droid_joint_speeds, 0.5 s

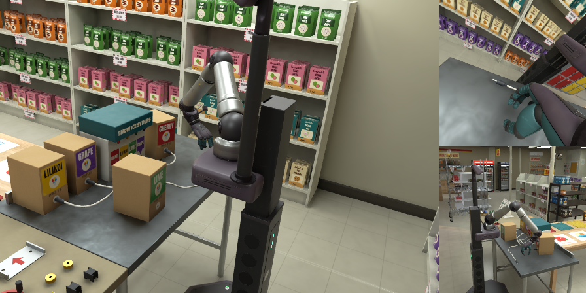R joints 51 59 18 83 147 -78 -2, 343 -332 64, -3 -9 -100, -96 27 1, 31, tips 15 24 124, 24 70 125, 6 70 125, -10 40 66, -21 39 60. Torso joints 787. Base. Camera -471 1263 885, 38 -83 -41, -89 -45 9

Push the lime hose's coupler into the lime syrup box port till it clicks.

[0.01, 0.03, 0.02, -0.02, -0.01, 0.00, 0.02, 0.68, 0.000, 0.000, 0.000, 0.000, 0.000, 0.000, 0.000, 0.000, 0.000, 0.000, 0.000, 0.000, 0.000, 0.000, 0.000, 0.000, 0.000, 0.000, 0.000]
